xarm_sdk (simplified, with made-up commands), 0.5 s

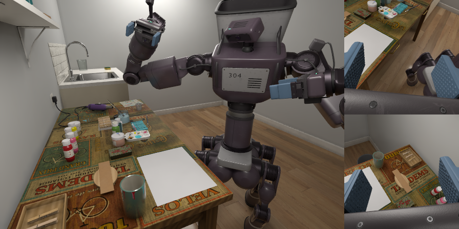R 495 -374 489, 94 10 -33, 22 -91 35, 94. L 539 106 326, -31 -91 -27, -95 32 -1, 94. Camera 1144 13 450, -86 -36 -35, -38 93 -2
right.set_servo_cartesian([494.5, -374.5, 488.6, 133.2, -61.2, 56.9])
right.set_gripper_position(850)
left.set_servo_cartesian([538.7, 105.8, 325.9, -178.2, -74.4, -110.5])
left.set_gripper_position(850)

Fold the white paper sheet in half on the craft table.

left.set_servo_cartesian([546.2, 71.9, 316.5, -199.3, -70.4, -88.9])
